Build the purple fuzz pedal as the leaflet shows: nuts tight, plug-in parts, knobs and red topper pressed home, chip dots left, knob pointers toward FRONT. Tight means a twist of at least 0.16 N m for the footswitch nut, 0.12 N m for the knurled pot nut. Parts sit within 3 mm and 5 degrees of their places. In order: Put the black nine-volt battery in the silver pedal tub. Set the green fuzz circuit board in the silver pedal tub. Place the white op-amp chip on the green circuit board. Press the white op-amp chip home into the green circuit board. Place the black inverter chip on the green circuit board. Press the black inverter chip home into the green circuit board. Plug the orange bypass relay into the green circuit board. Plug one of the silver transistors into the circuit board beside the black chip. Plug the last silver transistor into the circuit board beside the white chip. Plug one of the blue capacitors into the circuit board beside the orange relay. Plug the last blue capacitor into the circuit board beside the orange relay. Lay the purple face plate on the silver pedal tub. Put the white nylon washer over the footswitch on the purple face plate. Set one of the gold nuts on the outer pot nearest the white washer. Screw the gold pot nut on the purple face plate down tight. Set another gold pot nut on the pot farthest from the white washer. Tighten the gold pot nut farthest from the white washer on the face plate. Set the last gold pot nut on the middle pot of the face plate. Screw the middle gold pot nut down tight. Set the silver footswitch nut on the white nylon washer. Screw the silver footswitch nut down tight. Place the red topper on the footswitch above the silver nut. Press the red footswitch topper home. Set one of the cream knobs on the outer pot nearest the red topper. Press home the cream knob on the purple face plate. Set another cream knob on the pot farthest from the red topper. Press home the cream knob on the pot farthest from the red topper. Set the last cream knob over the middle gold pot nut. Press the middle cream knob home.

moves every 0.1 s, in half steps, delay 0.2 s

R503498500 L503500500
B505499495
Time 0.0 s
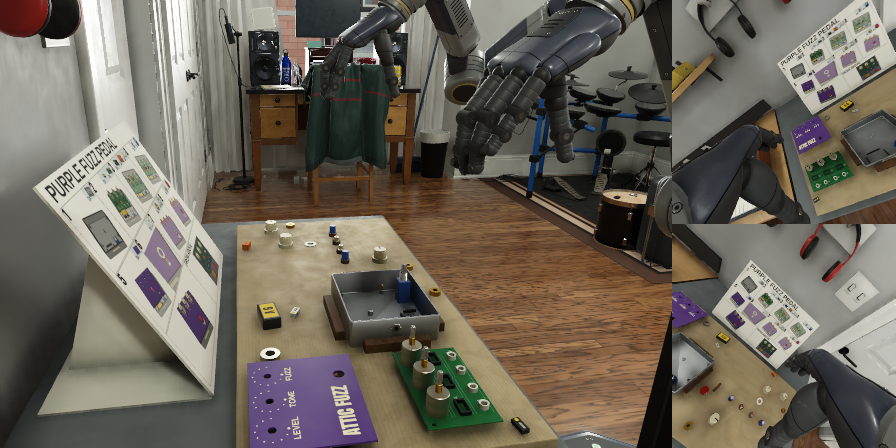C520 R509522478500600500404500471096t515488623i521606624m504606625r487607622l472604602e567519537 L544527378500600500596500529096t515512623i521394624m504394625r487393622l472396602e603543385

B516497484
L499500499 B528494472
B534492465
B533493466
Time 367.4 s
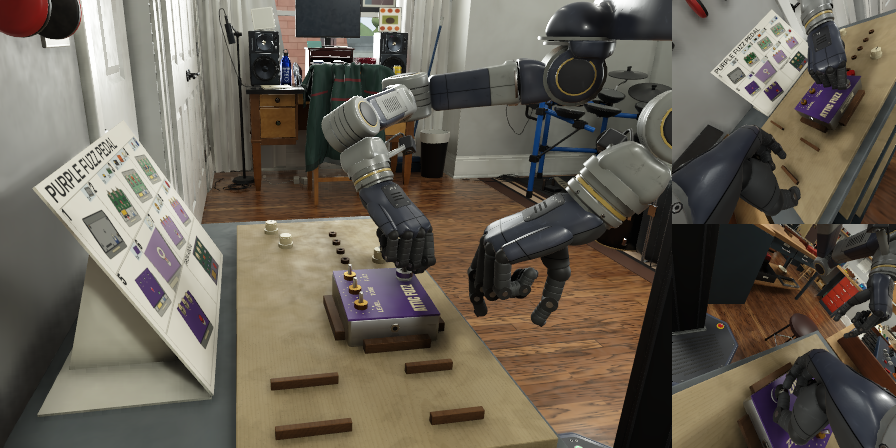C520 R525584430498600502565503424000t518537604i519558605m506543570r490540562l479539556e534528518 L546568374498600501597502476028t515483624i515424625m506457574r490460566l479461559e629556329

R500512503499590501500t500497501i500502501m500500502r500500501l500500501e520474561
R501510504499584501500i499502502e514450545
R499510504500578500500t500501500i499500501e508446528
R499510504500572500500t501504499i500498500m500500498r500501498l500500498e501442510
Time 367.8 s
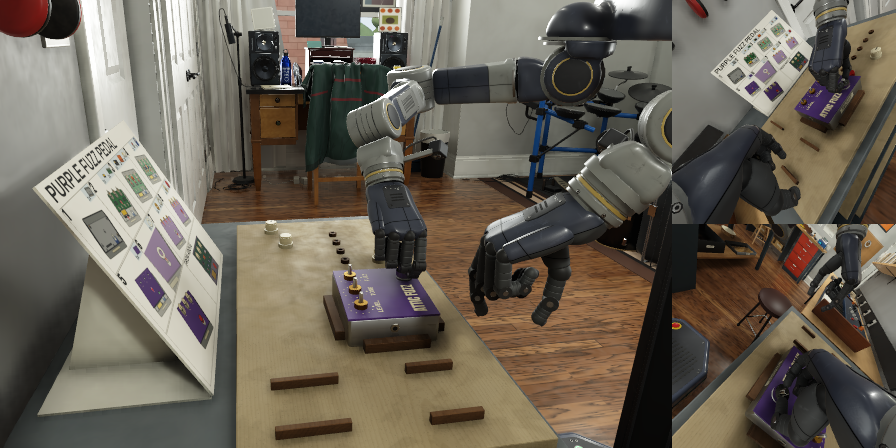C520 R525585430499600502521502402006t517531606i519561606m506543574r490540565l478539559e537526526 L547568374498600501597502476028t515483624i515424625m506457574r490460566l479461559e629556329

R499508504500566500500t501506498i501496499m500500497r500500497l501500497e497432494
R501508504501562499500i500497500m500500497r500500497
R503508506503560500500t500501501i499500502m500500497r500500497l501501497
R504506504501566501500t500499502m500500497r500500497
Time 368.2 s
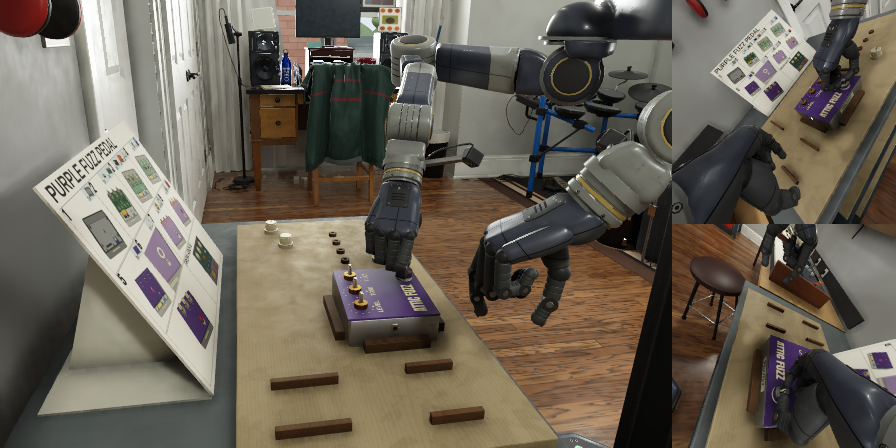C520 R524585430501600502469503405001t518535604i519558604m506543572r490540563l479539557e537512529 L546568374498600501597502476028t515483624i515424625m506457574r490460566l479461559e629556329

R501506504501574501500t500497503i499504504m500500497r500501498
R501506504500582500500m500501500r500501500l500500501e479538459
R501508504500594500500m500500502r499500502l500500502
R501508504501606501500i499502502m500500503r499500503l500499503e471538408
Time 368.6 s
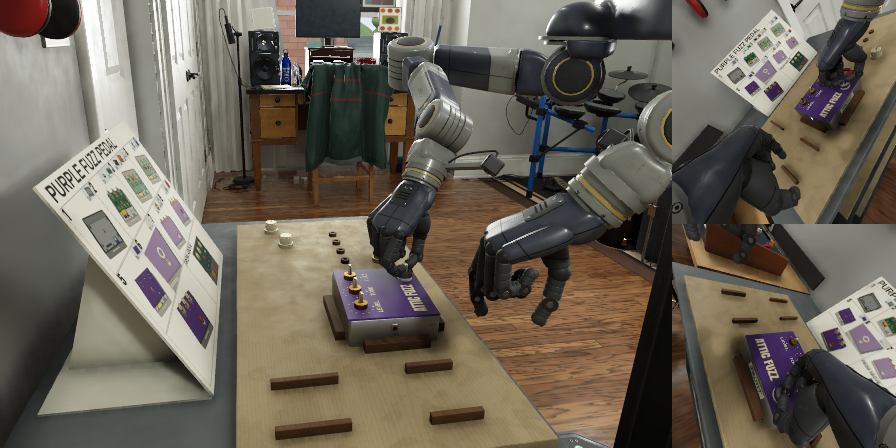C520 R525585431502600502426503432000t517535605i519558605m506543568r491541560l479540555e536512525 L546568374498600501597502476028t515483624i515424625m506457574r490460566l479461559e629556329

R503508503503610500500e476536389
R503508503503612500500e484540392
R503508503503612500500t501499501m500500502r500500501e493524392
R506508503503610500500e497482397
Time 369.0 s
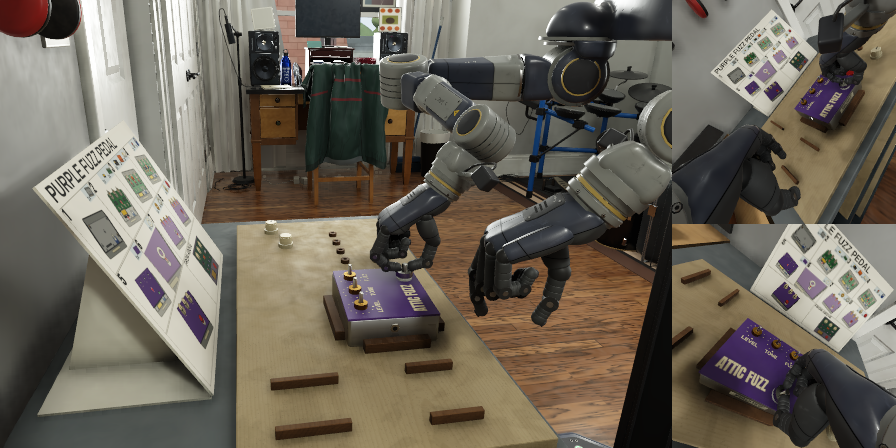C520 R525585431503600499400503504002t516534605i519558605m506543571r490541563l479539558e531520508 L546568374498600501597502476028t515483624i515424625m506457574r490460566l479461559e629556329

R504506501503610500500e501448404
R504502501501590499500e505454428
R501494501501510499500e503462480
R500490503501430499500t501498501i499504502
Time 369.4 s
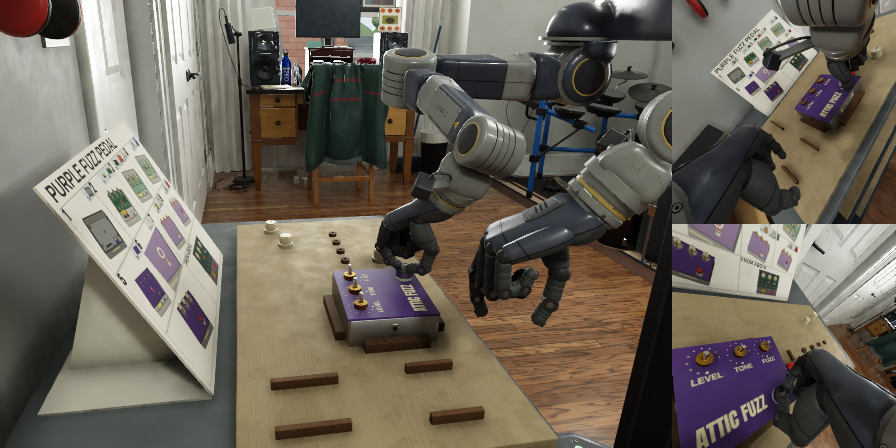C520 R525585431501600498434502575002t516534605i519558605m507543572r490540564l479539558e530517487 L546568374498600501597502476028t515483624i515424625m506457574r490460566l479461559e629556329

R500492506500396500500t500498501m500500502r500500502l500500502e498456561
R501494504500392500500e501458575
R501496501500392500500e506464586
R500498500500392500500e513468594
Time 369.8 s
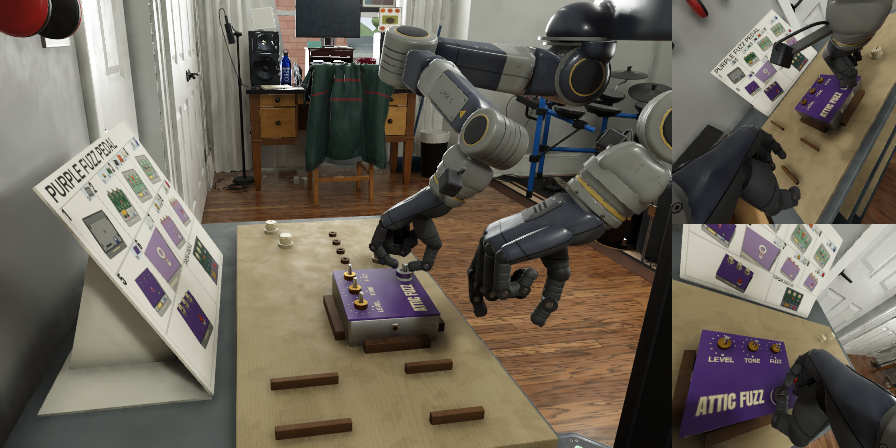C520 R525584431502600499407502536006t517532606i518562607m507543574r490540565l479539559e530508491 L546568374498600501597502476028t515483624i515424625m506457574r490460566l479461559e629556329

R500500500500392500500e520470598
R499498501499394499500
R499498501499408499500e526472570
R500498500497422500500
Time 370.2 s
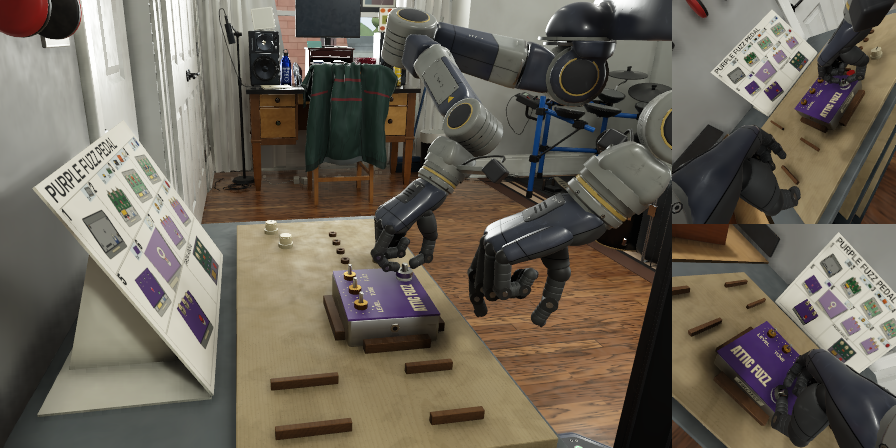C520 R525584431503600502410503456007t517531607i518562607m507543574r490540566l478539560e532500510 L546568374498600501597502476028t515483624i515424625m506457574r490460566l479461559e629556329

R499498499497430500500e518460516
R499498499500440500500
R497498497499450501500
R499498499499454501500e498532521
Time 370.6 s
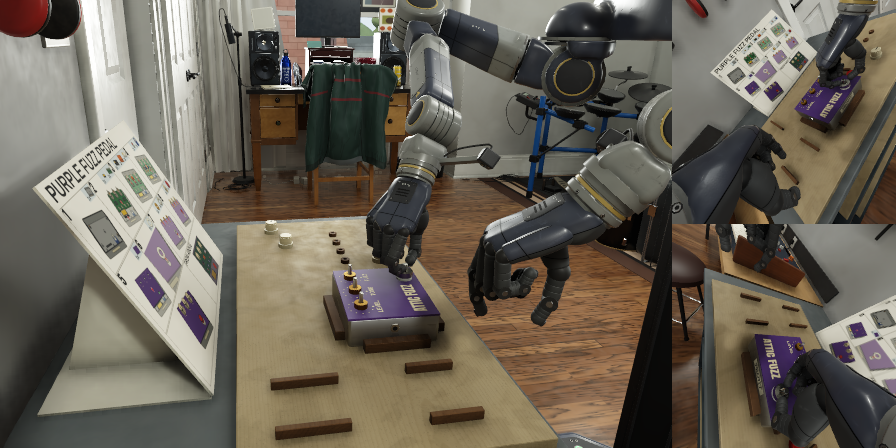C520 R525584431501600503450503413007t517531607i518562608m507543574r490540566l478539560e537493520 L546568374498600501597502476028t515483624i515424625m506457574r490460566l479461559e629556329

R500500500500456500500e494574540
R503500500500450500500e494610542
R503500500500438500500e495636530
R503498500500428500500e499634507
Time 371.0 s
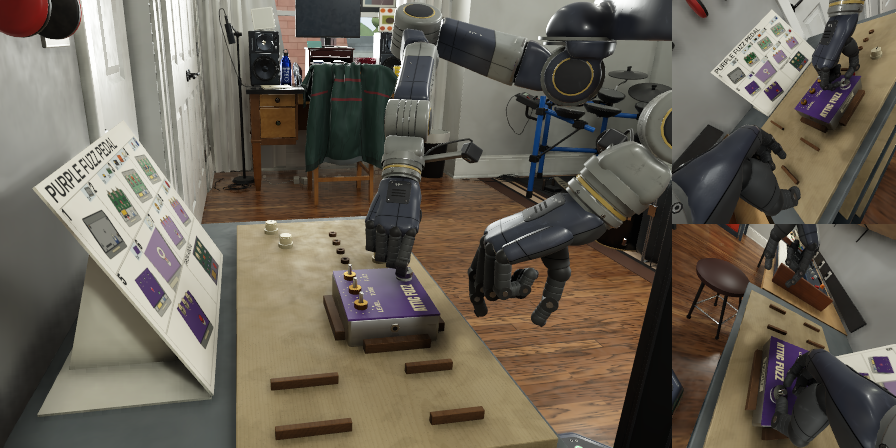C520 R525584430500600503483503402007t517531607i518562608m507543574r490540566l478539560e537498524 L546568374498600501597502476028t515483624i515424625m506457574r490460566l479461559e629556329

R501500501500416500500
R503504500500402500500
R504508499500436500500
R501512501500520500500e505498514
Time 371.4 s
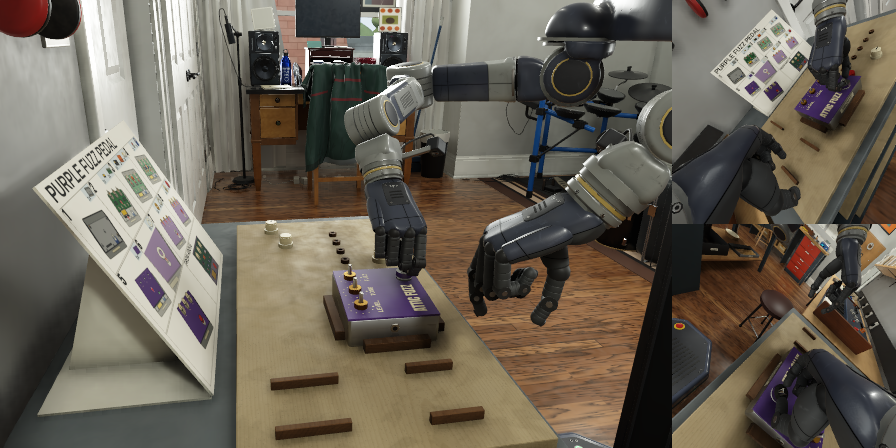C520 R524584430499600503540503408007t517531607i518562608m507543574r490540566l478539560e536523526 L546568374498600501597502476028t515483624i515424625m506457574r490460566l479461559e629556329

R500512506501576501500e516474548
R501510507500584503500e518466550
R501508507501578501500t501498502e511456531
R500508506500574500500t502498502e503444511
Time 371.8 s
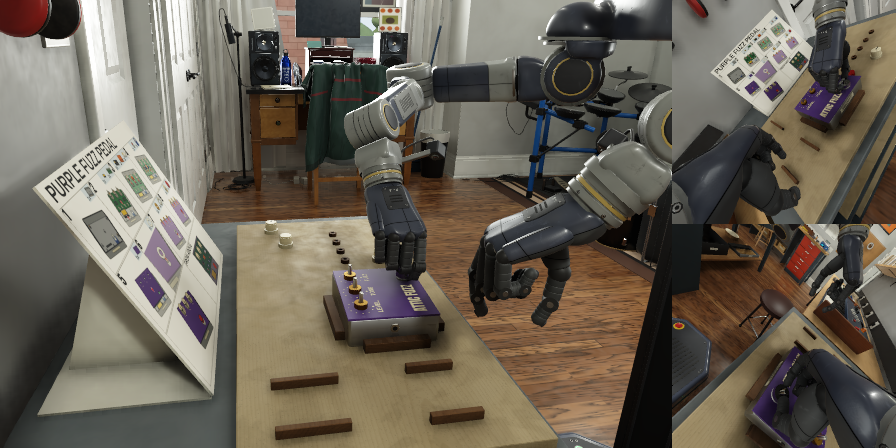C520 R524585430499600503523503403006t516533605i518563607m507543574r490540566l478539560e536524526 L546568374498600501597502476028t515483624i515424625m506457574r490460566l479461559e629556329

R503508506500566500500e499426499
R506508506500560500500t502498503i500499501
R507508504500560500500t502497504
R507508504500566500500
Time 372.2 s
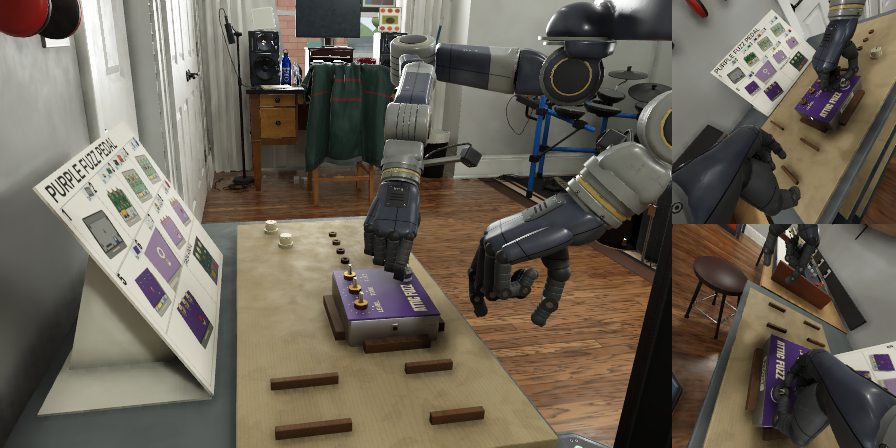C520 R524585430501600503472503404006t517533604i518563608m507543574r490540566l478539560e537512529 L546568374498600501597502476028t515483624i515424625m506457574r490460566l479461559e629556329

R507508504500574500500
R506508503499580501500t503496504
R507508501499590501500e477538442
R507508501499602501500t503496504i500499499e473536415
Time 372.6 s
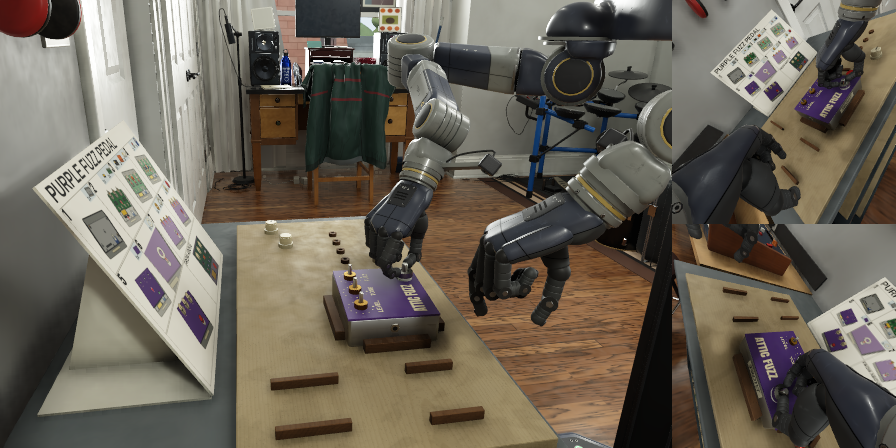C520 R524585431502600503428504431006t517533605i518563608m507543574r490540566l478539560e536511525 L546568374498600501597502476028t515483624i515424625m506457574r490460566l479461559e629556329

R507508499499608501500e476540398
R507508499499610501500t503496504e484542392
R507508499501610501500t503496505e491528391
R506510500501610501500e496486395
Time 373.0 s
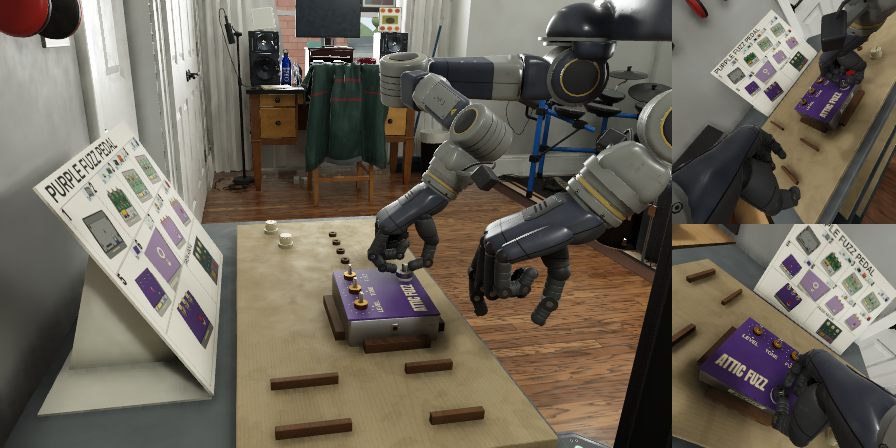C520 R525585431503600500400503500006t517532605i518562608m507543574r490540566l478539560e531519509 L546568374498600501597502476028t515483624i515424625m506457574r490460566l479461559e629556329

R504508499501610501500t503495505e501454398
R504504499501600501500i500500501e507452418 Le499498499
R501498499500528503500i500500501e505456468
R497492500499444501500i500500499
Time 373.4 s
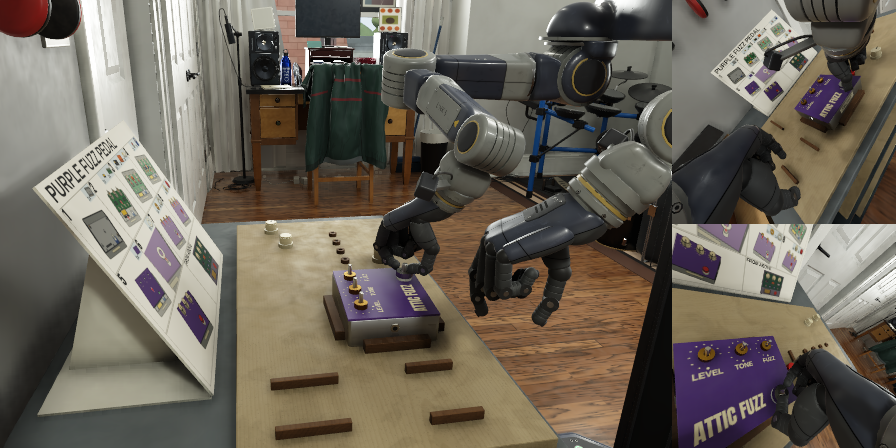C520 R526585431503600498432503573006t518532606i518563608m507543574r490540566l478539560e530517488 L546568374498600501597502476028t515483624i515424625m506457574r490460566l479461559e629556329

R497494503499400501500i500499499e498456555
R500496503499390501500
R501498501499390501500t498501498e505464585
R500498500499390501500t498504496
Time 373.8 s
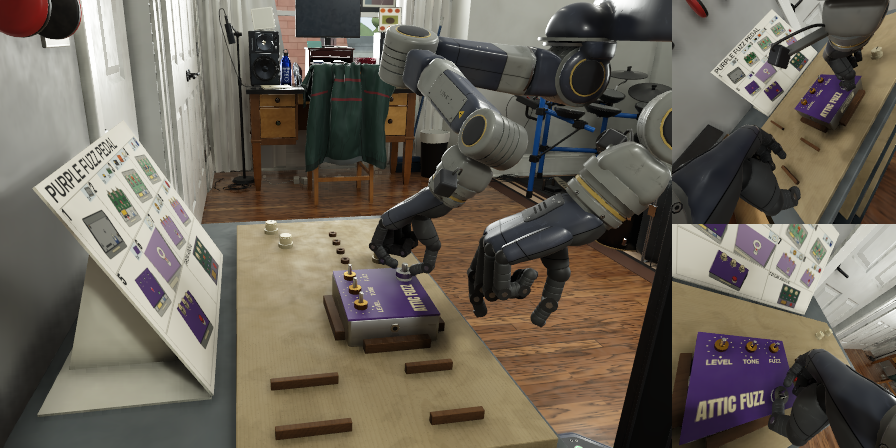C520 R525584431503600499408503540011t520528610i518563608m507543574r490540566l478539560e530508490 L546568374498600501597502476028t515483624i515424625m506457574r490460566l479461559e629556329

R499498501500390500500e520468595
R500498503500392500500t499502498
R501498501499404501500e526470572
R501498501497418500500
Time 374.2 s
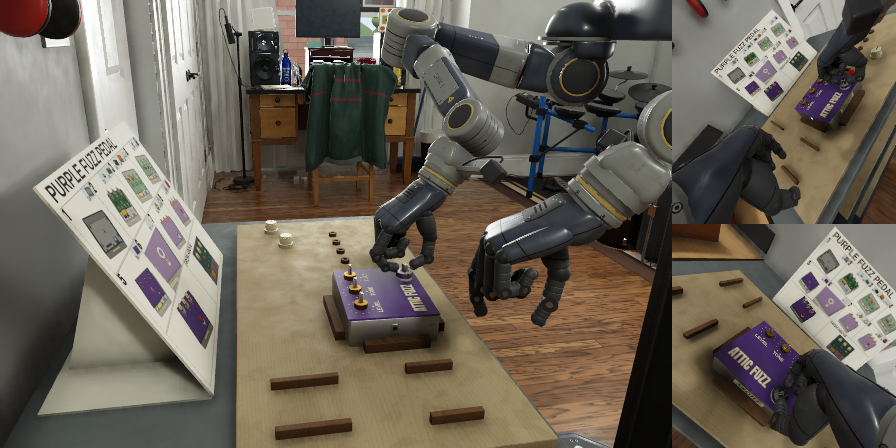C520 R525584431503600502409504459007t518531607i518563608m507543574r490540566l478539560e532501509 L546568374498600501597502476028t515483624i515424625m506457574r490460566l479461559e629556329

R500500500499428499500e520458520
R500498500499438499500
R497496500499450501500
R497498500499456501500e498528521
